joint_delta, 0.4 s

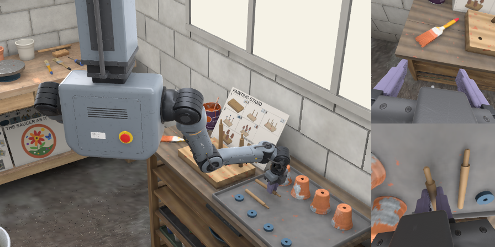R joints 24 5 58 67 31 -83 49, 405 -573 906, 20 13 -97, -68 73 -4, 15. L joints 38 -7 31 44 -41 -52 -37, 711 132 1020, 50 -58 -65, -76 -65 -1, 94. Torso joints 725. Base. Camera -1544 -476 2300, 87 13 -48, 14 -99 -1

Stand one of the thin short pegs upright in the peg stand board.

R425442374664514500465485 L500500500501500500500500
